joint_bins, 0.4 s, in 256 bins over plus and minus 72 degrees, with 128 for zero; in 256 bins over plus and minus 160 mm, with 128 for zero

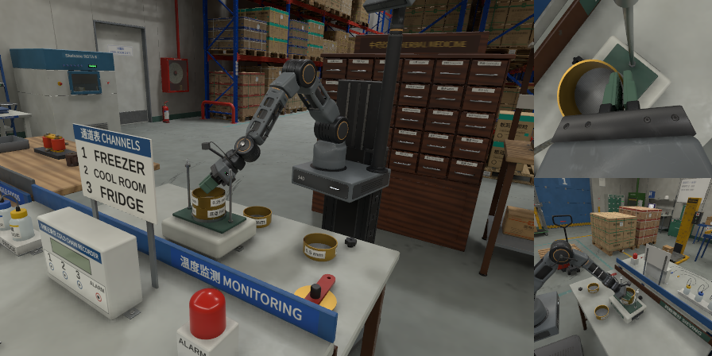R joints 1 39 103 -108 23 -51, 644 -75 167, 65 -37 -66, -49 -87 1, 7. Torso joints 513. Base. Camera 1232 817 546, -67 -68 -31, -72 69 3

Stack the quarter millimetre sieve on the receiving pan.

128 128 128 128 128 128 77 128 128 128 128
